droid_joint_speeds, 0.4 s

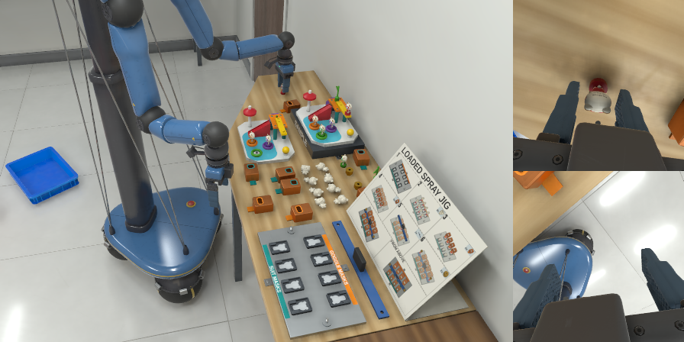R joints 31 2 110 0 -112 -28, 387 -402 903, 0 0 -100, -5 -100 0, 94. L joints 26 15 81 0 -96 5, 487 410 834, 0 0 -100, 52 -86 0, 43. Torso joints 736. Base. Camera 680 -1437 1894, -13 75 -64, 98 18 1

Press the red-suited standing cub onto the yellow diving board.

[0.00, 0.00, 0.00, 0.00, 0.00, 0.00, 0.00, 0.00, 0.00, 0.00, 0.00, 0.00, 0.00, 1.00, 0.000, 0.000, 0.000, 0.000]
